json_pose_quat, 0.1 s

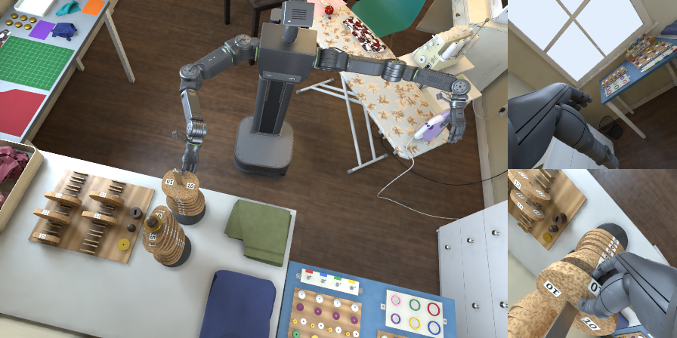R 741 -374 336, 99 -9 -11, -12 -8 -99, 21, tips 13 22 105, 18 56 106, 4 55 105, -11 53 102, -23 52 92. L 400 755 417, 30 3 -95, -95 -9 -30, 81, tips 13 10 103, 18 -89 104, 3 -90 105, -11 -90 102, -24 -88 86. Base. Camera 1250 -118 1569, -43 3 -90, -11 99 8
{"right": {"position": [0.741, -0.374, 0.336], "rotation": [0.425, -0.528, 0.527, -0.513], "gripper": 0.021, "thumb": [0.013, 0.022, 0.105], "index": [0.018, 0.056, 0.106], "middle": [0.004, 0.055, 0.105], "ring": [-0.011, 0.053, 0.102], "little": [-0.023, 0.052, 0.092]}, "left": {"position": [0.400, 0.755, 0.417], "rotation": [0.112, -0.729, 0.667, -0.104], "gripper": 0.081, "thumb": [0.013, 0.010, 0.103], "index": [0.018, -0.089, 0.104], "middle": [0.003, -0.090, 0.105], "ring": [-0.011, -0.090, 0.102], "little": [-0.024, -0.088, 0.086]}, "base": [0.000, 0.000, 0.000]}

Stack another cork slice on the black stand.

{"right": {"position": [0.739, -0.373, 0.335], "rotation": [0.374, -0.565, 0.576, -0.458], "gripper": 0.030, "thumb": [0.013, 0.017, 0.105], "index": [0.018, 0.063, 0.105], "middle": [0.004, 0.061, 0.105], "ring": [-0.011, 0.059, 0.102], "little": [-0.023, 0.059, 0.092]}, "left": {"position": [0.399, 0.755, 0.417]}}
